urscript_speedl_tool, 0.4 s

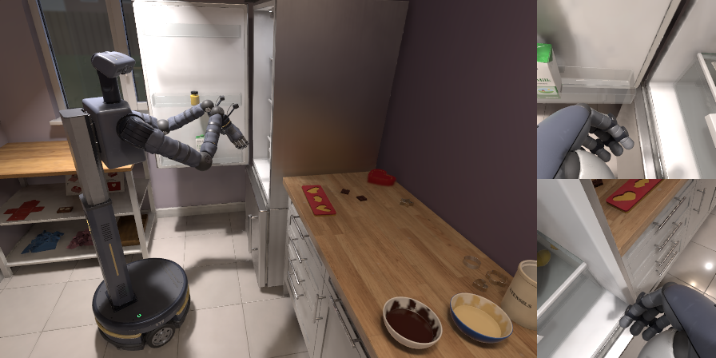R -127 606 1669, 35 70 61, 53 39 -75, 43, tips 15 18 124, 21 76 125, 4 76 125, -13 77 122, -28 78 109. L -225 604 1854, 71 70 -7, 30 -39 -87, 44, tips 15 -18 124, 21 -76 125, 4 -77 125, -13 -77 122, -27 -78 109. Base. Camera 764, 1 45 89, 100 -2 0

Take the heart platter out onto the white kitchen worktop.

speedl(in_tool([0.014, -0.009, -0.015, 0.00, 0.00, 0.00]), a=5) # right
rq_move(140) # right
set_thumb([0.000, 0.000, 0.000]) # right
set_index([0.000, 0.000, 0.000]) # right
set_middle([0.000, 0.000, 0.000]) # right
set_ring([0.000, 0.000, 0.000]) # right
set_little([0.000, 0.000, 0.000]) # right
speedl(in_tool([0.013, 0.008, -0.014, 0.00, 0.00, 0.00]), a=5) # left
rq_move(139) # left
set_thumb([0.000, 0.000, 0.000]) # left
set_index([0.000, 0.000, 0.000]) # left
set_middle([0.000, 0.000, 0.000]) # left
set_ring([0.000, 0.000, 0.000]) # left
set_little([0.000, 0.000, 0.000]) # left
set_base([0.000, 0.000, 0.000])
